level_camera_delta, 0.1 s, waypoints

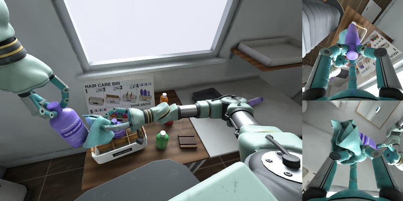R -172 406 260, -95 -7 -31, 7 -100 3, 12, tips 0 -1 146, 15 12 150, -17 13 143. L -271 265 227, 2 100 0, -96 2 27, 20, tips 0 17 145, 16 -9 146, -16 -10 146. Base. Head -23 46. Camera 723, 0 72 69, 100 0 0

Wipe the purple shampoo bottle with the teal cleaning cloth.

R501500500500500500509t500524482i460474468m518487488 L500499501500500500486t500477486i469515478m531518477 B500500500
